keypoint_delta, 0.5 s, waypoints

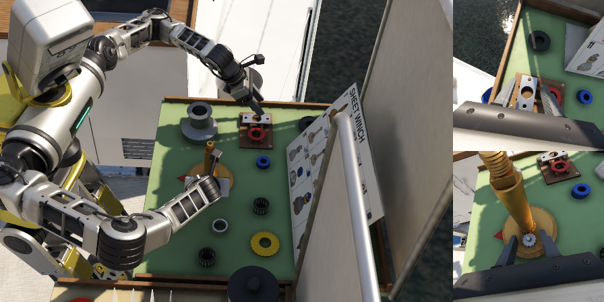R -11 1150 928, 3 71 71, 100 0 -5, 45. L 134 1113 1198, 59 81 -2, -3 -1 -100, 51. Base. Camera 1184, 2 74 67, 100 -3 0

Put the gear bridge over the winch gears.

R499464475 L497544495498502501499501501 B500500500
